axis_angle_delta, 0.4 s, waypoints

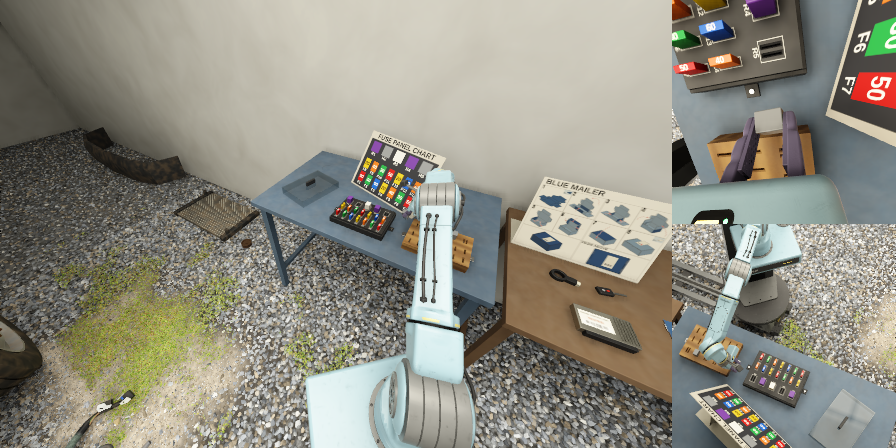R 702 -289 88, 28 34 -90, 77 -64 0, 26. Base. Head -12 43. Camera 21 168 713, 72 -15 -68, -20 -98 0

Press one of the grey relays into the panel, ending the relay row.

position: 4.7 4.5 -0.2; rotation: 0.76 -0.65 -0.08 25.9; gripper: 0.1
base: 0.0 0.0 0.0
head: 0.2 0.0
